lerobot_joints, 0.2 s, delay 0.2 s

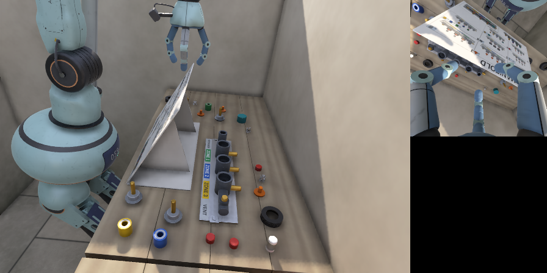R joints 4 -16 113 0 73 -94, 303 -24 337, 0 -1 -100, 0 100 -1, 73, tips 0 -51 147, 36 21 147, -36 21 147. Torso joints 234. Base. Camera 370 -713 521, 1 85 -53, 100 4 8
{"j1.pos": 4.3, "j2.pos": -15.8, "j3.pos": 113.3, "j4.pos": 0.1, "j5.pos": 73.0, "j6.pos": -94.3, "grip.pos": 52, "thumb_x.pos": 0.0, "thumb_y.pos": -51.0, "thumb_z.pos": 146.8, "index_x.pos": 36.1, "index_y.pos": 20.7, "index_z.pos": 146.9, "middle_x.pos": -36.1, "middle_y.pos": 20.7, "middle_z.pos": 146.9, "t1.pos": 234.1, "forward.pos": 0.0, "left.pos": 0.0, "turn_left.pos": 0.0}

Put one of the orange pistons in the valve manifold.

{"j1.pos": -11.2, "j2.pos": -13.2, "j3.pos": 111.7, "j4.pos": -2.0, "j5.pos": 72.2, "j6.pos": -78.3, "grip.pos": 28, "thumb_x.pos": 0.0, "thumb_y.pos": -33.7, "thumb_z.pos": 146.8, "index_x.pos": 19.9, "index_y.pos": 11.3, "index_z.pos": 147.0, "middle_x.pos": -19.9, "middle_y.pos": 11.3, "middle_z.pos": 147.0, "t1.pos": 234.1, "forward.pos": 0.0, "left.pos": 0.0, "turn_left.pos": 0.0}
